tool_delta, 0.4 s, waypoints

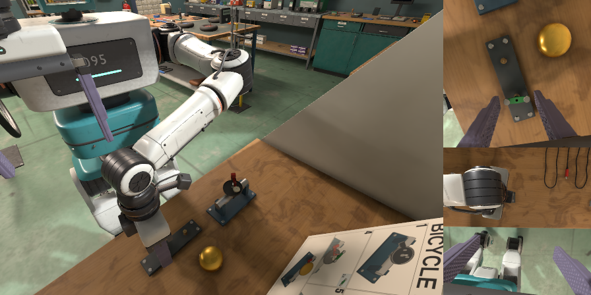R -259 210 257, 0 100 0, -79 0 -61, 128. L -149 495 230, 0 100 0, 58 0 -82, 60. Base. Camera 529, -1 63 78, 100 1 0

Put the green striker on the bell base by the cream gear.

L500500500500500500478 B500500500
